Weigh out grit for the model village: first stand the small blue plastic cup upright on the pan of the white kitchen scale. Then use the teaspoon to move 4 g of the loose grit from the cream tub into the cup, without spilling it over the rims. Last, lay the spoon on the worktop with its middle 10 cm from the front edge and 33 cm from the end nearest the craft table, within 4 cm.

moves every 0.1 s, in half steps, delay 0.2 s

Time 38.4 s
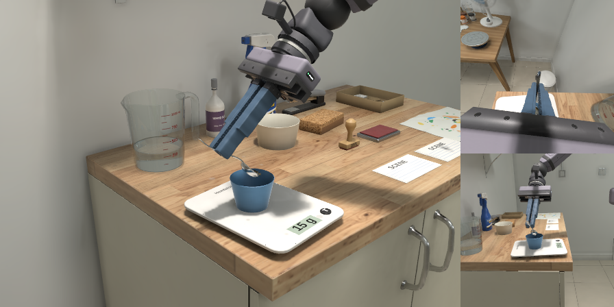C522 R496570423438567459445500584007e594482415

R514486510481500530500
R514490510482498526500
R512492510485498523500
R508492507491500516500
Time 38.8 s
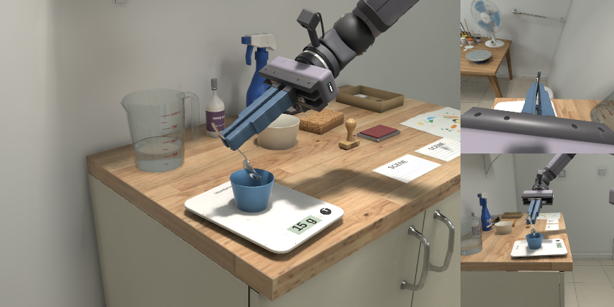C522 R499567425425546452446500584007e597484421

R505496504495500509500
R499498498500500500500
R493502494507500490500
R488502490516500475500
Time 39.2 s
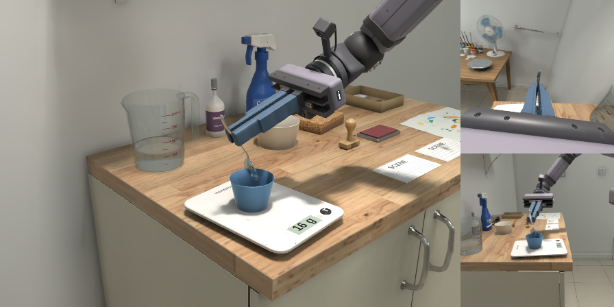C522 R500566426422535449445500584007e598488425

R485502487520500466500
R483504487523500463500
R482508489526500462500
R486510492526500462500
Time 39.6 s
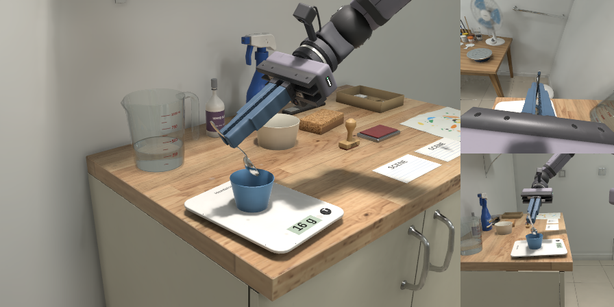C522 R498566424430555454445500584007e597483420

R488510492523502465500
R493510496517502472500
R496508499511500482500
R500504500505500491500
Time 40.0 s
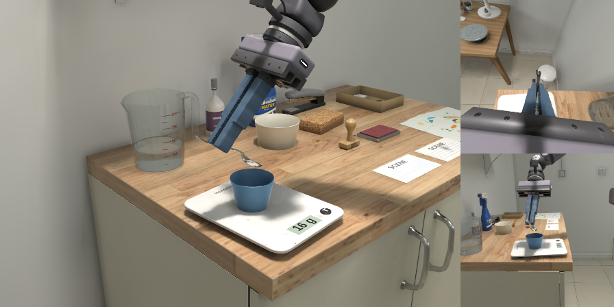C522 R495568422448579466445499584007e593481412

hold
hold
hold
R508502507501504498500
R519502514502508494500
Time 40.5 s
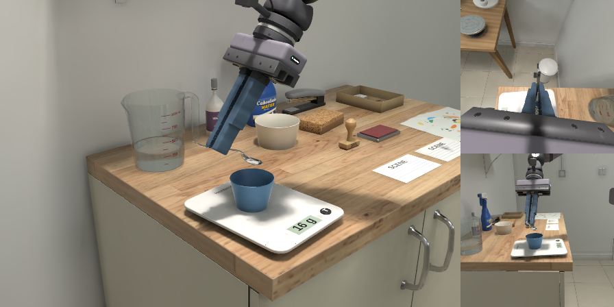C522 R494569422453583469445500584007e591482410

R534502525503516490500
R549506533502522486500
R565510542503526482500
R576514547504528480500
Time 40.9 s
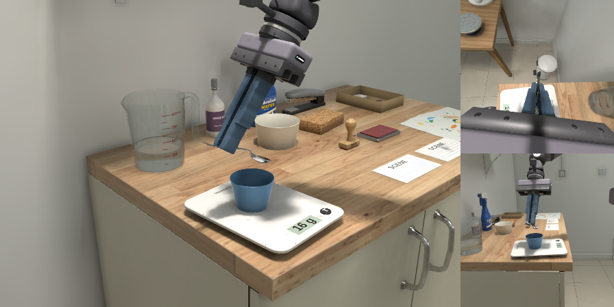C522 R498569425454585473451501587007e593479410

R579518550502530478500
R580526553502530478500
R582536555504530478500
R584544554505532476500
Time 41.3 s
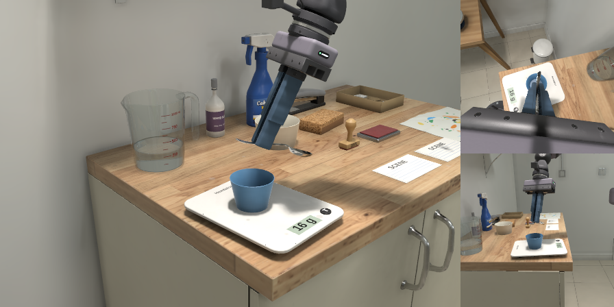C522 R514572435462591484471505595007e599472410

R584550554505534476500
R584556554503534476500
R582558553502532478500
R579556550504528480500
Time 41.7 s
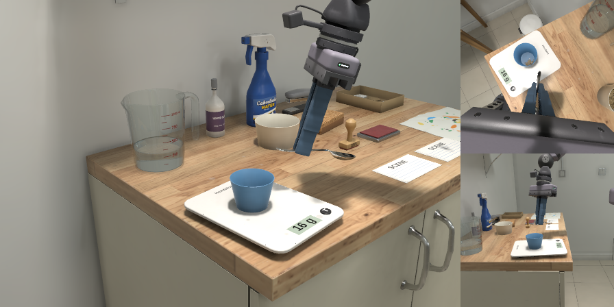C522 R532581447475597494495505600007e602471413

R569554541503524482500
R556548531504518487500
R536540519502510492500
R520530510501506496500
